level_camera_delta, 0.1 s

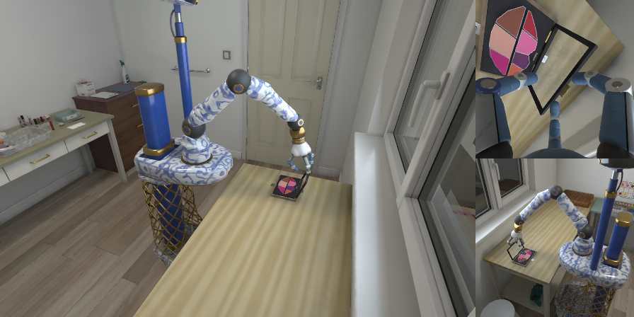R 325 678 1060, 26 96 -10, 90 -28 -35, 60, tips 0 -38 140, 33 19 139, -33 19 140. Base. Camera 809, 0 50 87, 100 0 0

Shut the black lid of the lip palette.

R527514484499500498499t500500500i500500500m500500500 B500500500
